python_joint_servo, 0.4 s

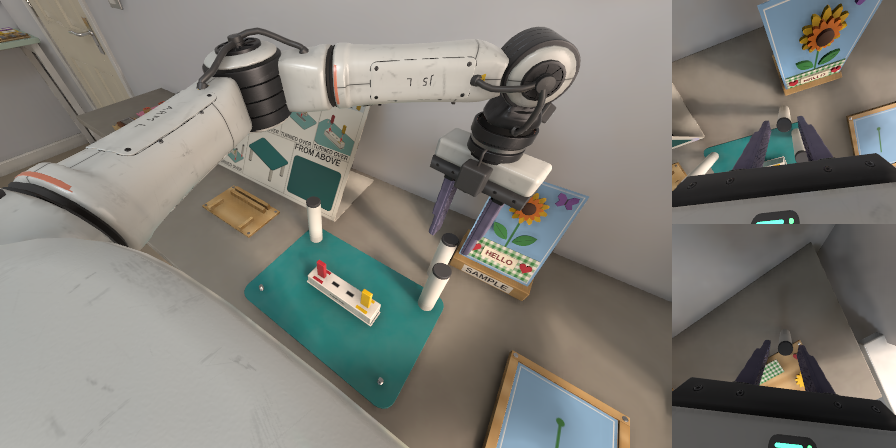R joints 91 54 -82 57 -94 98 43, 547 -481 113, 0 0 -100, -64 -77 0, 50. L joints 93 20 -86 84 -87 96 54, 495 69 113, 0 0 -100, -17 -99 0, 50. Torso joints 381. Base. Camera 134 47 466, 55 41 -73, 59 -81 0
right.servo_j([1.596, 0.934, -1.426, 0.996, -1.646, 1.718, 0.750])
right.gripper.move(0.050)
left.servo_j([1.631, 0.347, -1.497, 1.462, -1.525, 1.674, 0.949])
left.gripper.move(0.050)
torso.move(0.381)
base.move(0.000, 0.000, 0.000)

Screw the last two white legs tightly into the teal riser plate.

right.servo_j([1.517, 0.948, -1.432, 1.012, -1.645, 1.635, 0.751])
left.servo_j([1.567, 0.353, -1.533, 1.478, -1.579, 1.610, 0.954])
